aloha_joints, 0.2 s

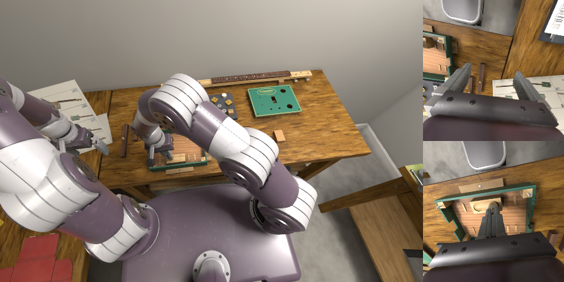R joints -51 48 7 92 -8 38 57, 345 128 80, 0 -13 -99, 0 99 -13, 5. L joints 34 21 9 118 0 33 -34, 339 382 179, -1 0 -100, 0 100 0, 94. Torso joints 791. Base. Camera 6 -6 779, 47 -7 -88, -14 -99 0
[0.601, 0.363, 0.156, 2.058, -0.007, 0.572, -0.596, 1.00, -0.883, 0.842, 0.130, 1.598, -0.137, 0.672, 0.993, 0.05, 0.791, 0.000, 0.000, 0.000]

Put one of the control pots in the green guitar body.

[0.602, 0.364, 0.156, 2.057, -0.007, 0.572, -0.597, 1.00, -0.883, 0.854, 0.135, 1.592, -0.138, 0.659, 0.996, 0.00, 0.791, 0.000, 0.000, 0.000]
